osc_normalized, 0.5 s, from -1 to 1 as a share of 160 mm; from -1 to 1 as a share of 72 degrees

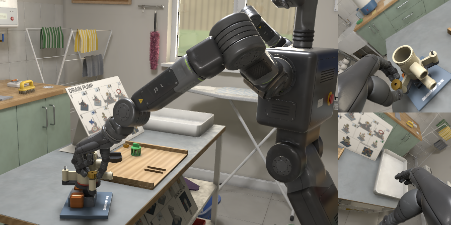R 391 -190 370, 0 0 -100, 100 0 0, 96, tips 15 -12 123, 21 106 124, 4 106 125, -13 107 122, -28 104 102. L 300 624 132, 11 -5 -99, -91 -41 -8, 23, tips 14 -27 125, 23 -65 125, 7 -67 125, -10 -43 56, -22 -41 51. Base. Camera -452 1282 539, 59 -77 -23, -79 -61 4

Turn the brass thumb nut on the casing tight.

[0.004, -0.003, -0.002, 0.000, 0.000, 0.000, -1.00, 0.000, 0.000, 0.000, 0.000, 0.000, 0.000, 0.000, 0.000, 0.000, 0.000, 0.000, 0.000, 0.000, 0.000, 0.000, 0.005, -0.003, -0.001, -0.022, 0.004, 0.158, 0.35, 0.002, 0.028, 0.001, 0.000, -0.020, 0.000, 0.000, -0.013, 0.000, 0.002, 0.019, 0.049, -0.003, 0.005, 0.031, 0.000, 0.000, 0.000]
